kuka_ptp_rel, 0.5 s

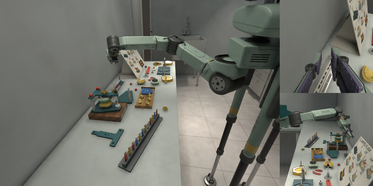R joints 48 109 -89 80 -123 94 88, 899 -229 215, 40 -67 -62, -86 -51 0, 20. Torso joints 593. Base. Camera 427 691 503, 26 -84 -48, -96 -27 -5

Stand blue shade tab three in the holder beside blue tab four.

PTP_REL {A1 12.86, A2 -0.48, A3 9.11, A4 26.33, A5 4.77, A6 -14.08, A7 -11.57}
SET_torso({t1 -1.5})
